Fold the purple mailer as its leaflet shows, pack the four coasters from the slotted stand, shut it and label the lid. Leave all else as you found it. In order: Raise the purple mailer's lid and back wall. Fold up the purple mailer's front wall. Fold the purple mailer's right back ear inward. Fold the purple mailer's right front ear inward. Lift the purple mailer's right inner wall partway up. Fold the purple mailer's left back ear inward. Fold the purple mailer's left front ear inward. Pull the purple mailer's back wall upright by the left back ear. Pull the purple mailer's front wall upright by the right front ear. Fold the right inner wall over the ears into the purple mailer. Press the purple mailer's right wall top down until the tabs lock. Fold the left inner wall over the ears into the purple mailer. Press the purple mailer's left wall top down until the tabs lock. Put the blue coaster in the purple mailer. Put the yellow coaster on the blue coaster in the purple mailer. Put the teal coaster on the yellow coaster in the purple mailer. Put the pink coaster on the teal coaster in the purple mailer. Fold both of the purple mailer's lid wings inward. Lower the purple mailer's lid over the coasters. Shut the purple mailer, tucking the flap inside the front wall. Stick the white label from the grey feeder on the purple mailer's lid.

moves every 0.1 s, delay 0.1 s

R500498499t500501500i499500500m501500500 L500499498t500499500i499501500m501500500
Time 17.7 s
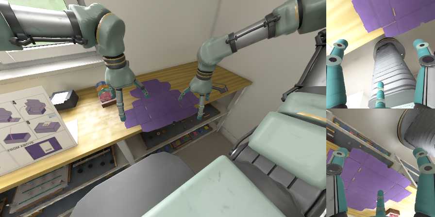C545 R541592349500600500414500449142t500418647i571541647m429541647e593497316 L467573332500600500586500551142t500582647i571459647m429459647e422506277 E469545

R500494499t500509500i492496500m508496500 L500494498t500491500i492505500m508505500
R500487499t500512500i490494500m510494500 L500487498t500488500i490506500m510506500
R499485498t500511500i491494500m509494500 L500485499t500489500i490505500m510506500
R499489498t500507499i491495499m509495499 Lt500492500i491505500m509505500
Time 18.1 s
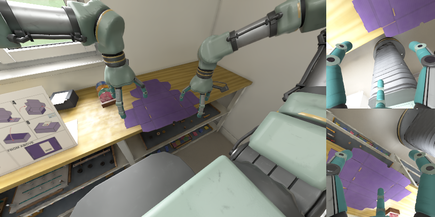C545 R541590349500600500414500449127t500429647i562536647m438536647e593496315 L467571332500600500586500551127t500572647i562464647m438464647e422505277 E469545

Rt500506500i491495500m509495500 Lt500494500i490505500m510506500
R500498499t500505500i491495500m509495500 Lt500495500i491506500m510505500
Rt500506500i490494500m510494500 Lt500495500i491506500m509505500
Rt500507500i490494500m510494500 Lt500493500i490506500m510506500
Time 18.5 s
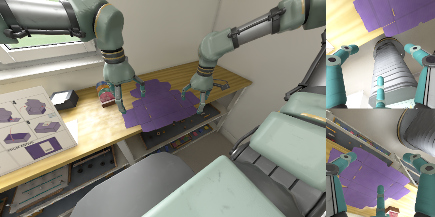C545 R541588349500600500414500449102t500437647i550529647m450529647e593495314 L467569332500600500586500551102t500563647i550472647m451471647e423504277 E469545

Rt500508500i490494500m510494500 Lt500492500i490505500m510506500
R500498498t500508500i496498500m504498500 L499498497t500492500i496502500m504502500
R500497497t500508500i496498500m504498500 L499497496t500492500i496502500m504502500
Rt500508500i497498500m503498500 Lt500492500i497502500
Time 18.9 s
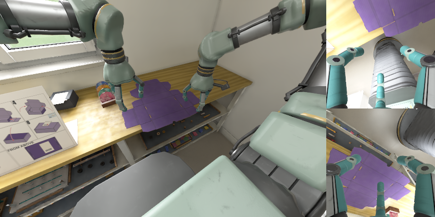C545 R541588349500600500414500449083t500448647i541524647m459524647e593495314 L467569332500600500586500551083t500553647i542476647m459476647e423504276 E469545

Rt500498500 Lt500501500i499501500m501501500
Rt500506499i488493498m512493498 Lt500496499i491506498m509506498
Rt500501500i499499500m501499500 Lt500497500i499501500m501501500
Rt500510499i492495498m508495498 Lt500495500
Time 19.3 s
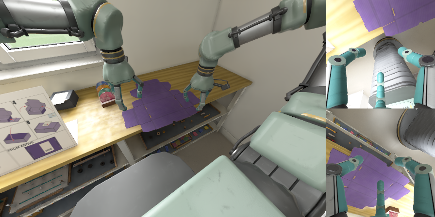C545 R541588349500600500414500449067t500453646i534520646m466520646e593495314 L467569331500600500586500551070t500548647i536480646m464480646e423504276 E469545

R499498498t500502500i505503500m495503500
R499495498 L500496498
R500490498e499492502 L500491498e501493502
R500483499i503502501m497502501e499485502 L500483498e501486502
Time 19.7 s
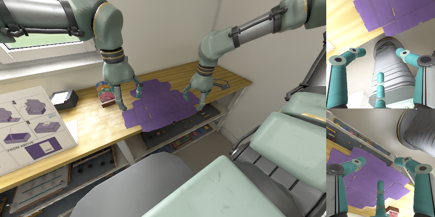C545 R541587348500600500414500449072t500455646i538522646m462522646e593495313 L467569331500600500586500551073t500545647i539478647m461478647e423504276 E469545

R500476499e499478503 L499475499e501478502
R500471498e499475501 L499470498e502475501
R500468498e499473500 L499468499e502474500
R499469498e499474501 L500470498e502474501
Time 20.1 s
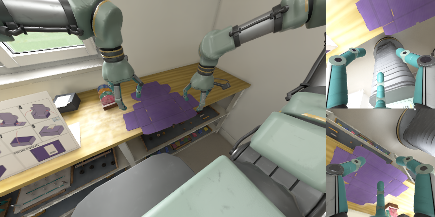C545 R541587349500600500414500449075t500455646i539523647m461523647e593494313 L467567331500600500586500551073t500545647i539478647m461478647e423503276 E469545

R499470498e499474502 L500471498e502475501
R499472499e499475502 L500472498e502475502
R500474499e499476503 L499474499e501476502
R500474499e499476503 L500475499e501476502
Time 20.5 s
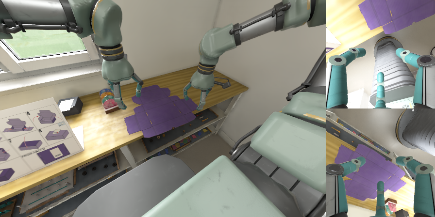C545 R541586349500600500414500449075t500455646i539523647m461523647e593494313 L467567331500600500586500551073t500545647i539478647m461478647e423503276 E469545

R500474498e499475503 L500475498e501476502
R500472498e498474502 L500473498e501475502
R500472498e498474502 L499471498e501475502
R500472499e499475502 L499471498e501475502
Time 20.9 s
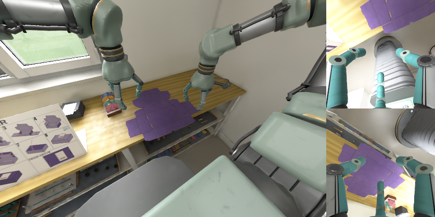C545 R541586348500600500414500449075t500455646i539523647m461523647e593494313 L467567331500600500586500551073t500545647i539478647m461478647e423503276 E469545

R500472499e499475503 L499472498e501476502
R500472499e499475503 L500473498e501475502
R499475498e499475504 L500476498e500476503
R499480498e498478506 L500481498e500479504
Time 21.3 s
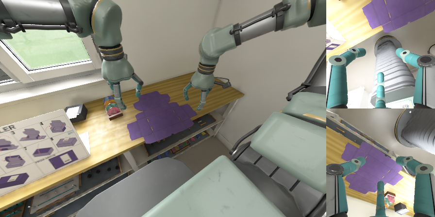C545 R541586349500600500414500449075t500455646i539523647m461523647e593494313 L467567331500600500586500551073t500545647i539478647m461478647e423503276 E469545

R499488498e498486506 L499488498e500487503
R500494498
hold
hold
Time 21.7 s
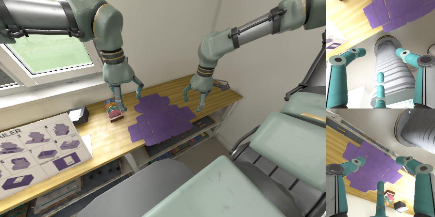C545 R541588348500600500414500449075t500455646i539523647m461523647e593495314 L467569331500600500586500551073t500545647i539478647m461478647e423504276 E469545

hold
hold
L500498498
B500498500
B501494500
